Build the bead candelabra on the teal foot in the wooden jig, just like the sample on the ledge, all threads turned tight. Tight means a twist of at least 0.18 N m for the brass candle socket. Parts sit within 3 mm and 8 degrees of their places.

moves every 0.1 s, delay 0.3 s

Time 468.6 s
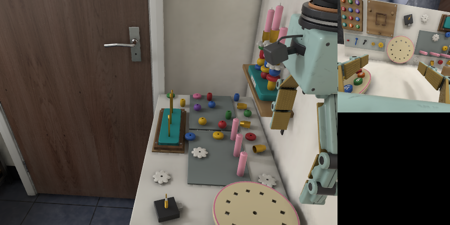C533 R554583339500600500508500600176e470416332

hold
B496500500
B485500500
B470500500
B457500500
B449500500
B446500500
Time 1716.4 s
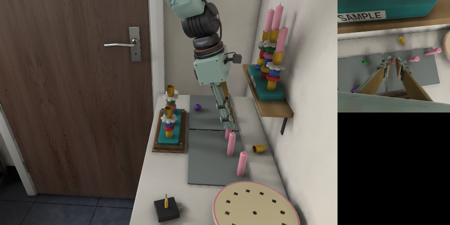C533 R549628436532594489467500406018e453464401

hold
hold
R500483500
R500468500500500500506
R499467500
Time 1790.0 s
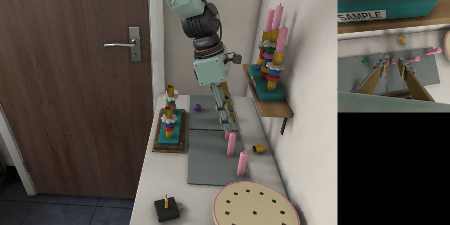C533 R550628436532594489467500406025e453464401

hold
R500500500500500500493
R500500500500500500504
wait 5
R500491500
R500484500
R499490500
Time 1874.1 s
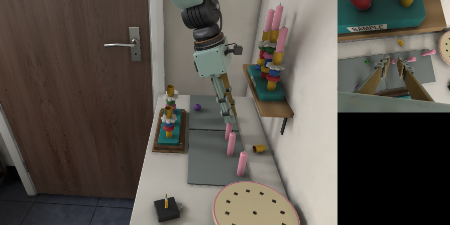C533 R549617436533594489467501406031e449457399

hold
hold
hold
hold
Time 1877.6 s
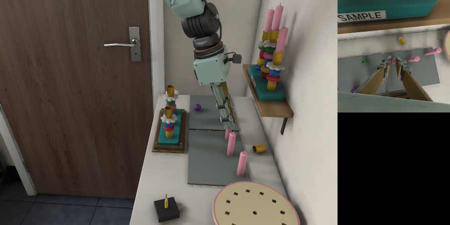C533 R549628436533594488467500406018e453464401

hold
R500500500
hold
hold
hold
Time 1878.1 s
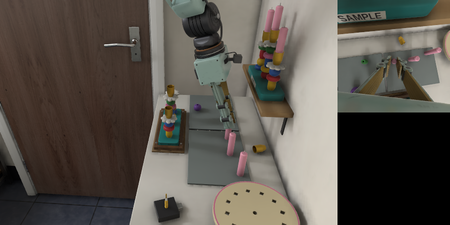C533 R549628436532594488467500406030e453464401

hold
hold
hold
R500483500
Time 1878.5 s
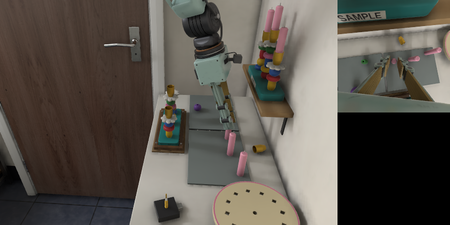C533 R549628436532594489467500406030e453464401

R500468500500500500506
R499467500
R500481500500500500500
R500493500
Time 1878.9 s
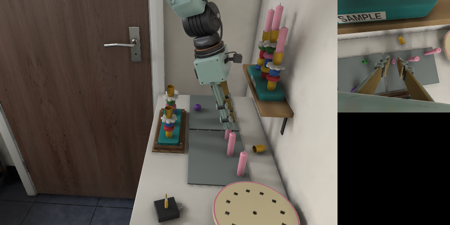C533 R550623436532594488467500406030e451460400

hold
hold
hold
hold
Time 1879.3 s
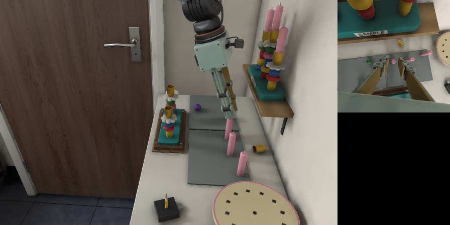C533 R549616436532594489467500406036e449456399

hold
R501516500
R501530500
R501533500
R499522499
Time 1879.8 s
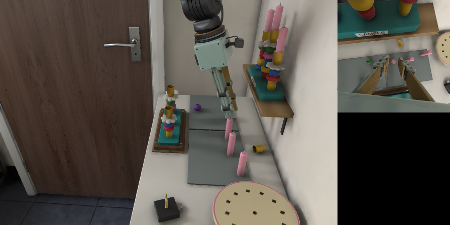C533 R549616436532594489467500406036e450458399

R499510500
hold
hold
R500499499500500500478
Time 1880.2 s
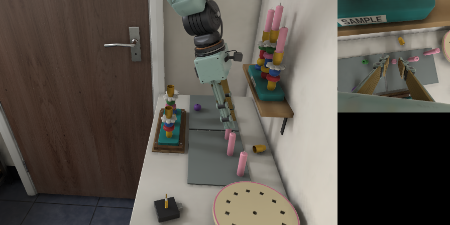C533 R549628436532594488467500406036e453464401

hold
R500500500
hold
hold
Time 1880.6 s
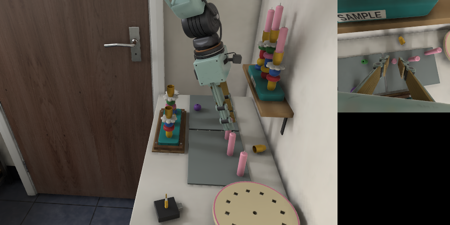C533 R549628436532594488467500406035e453464401

hold
hold
R500500500500500500493
R500500500500500500504
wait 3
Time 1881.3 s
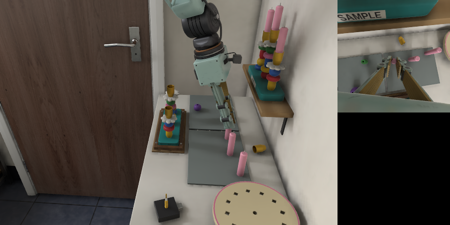C533 R549628436532594488467500406018e453464401

hold
R500491500
R500484500
R500490500
R501504500
R501512500
R500510500
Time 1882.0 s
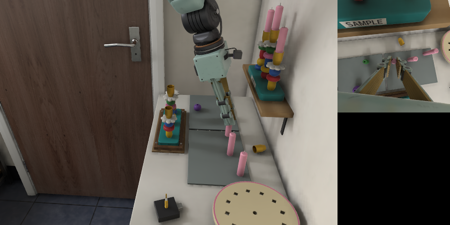C533 R549624436532594489467500406018e451461400

R500506500
hold
hold
hold
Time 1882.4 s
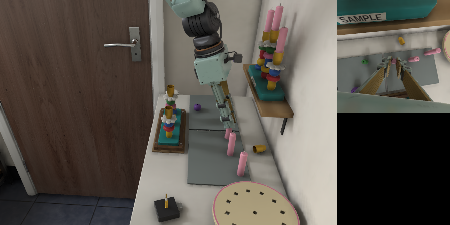C533 R550628436532594488467500406018e453464401

R500501500500500500511
hold
R500500500
hold
hold
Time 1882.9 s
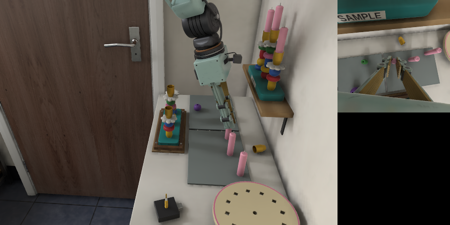C533 R550628436532594489467500406023e453464401

hold
hold
hold
hold
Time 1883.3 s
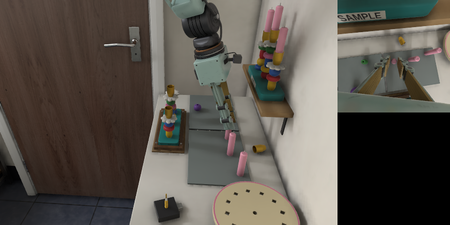C533 R550628436532594489467500406030e453464401

hold
hold
hold
R500483500
R500468500500500500506
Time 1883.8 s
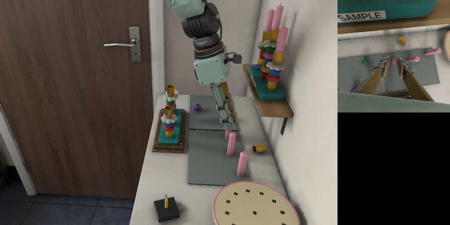C533 R550628436532594489467500406030e453464401

R499466500
R500480501
R500493500
hold
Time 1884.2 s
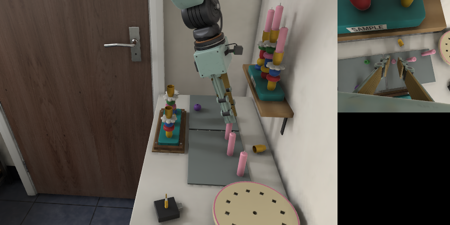C533 R549618436533594489467500406036e449457399

hold
hold
hold
hold
